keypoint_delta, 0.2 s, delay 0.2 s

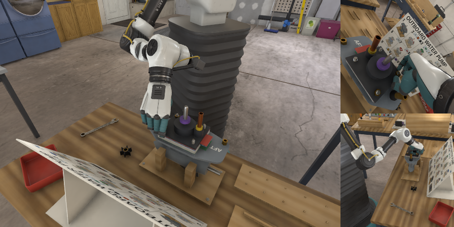R -15 370 401, 1 100 0, -12 0 -99, 8, tips 18 30 106, 18 63 108, 7 44 74, -9 40 66, -21 39 59. Base. Camera 562, 1 61 79, 100 -1 0

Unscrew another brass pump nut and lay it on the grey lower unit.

R500501500499500494500500506t500503499i500496500m500500499r500500500l500500499 B500500500
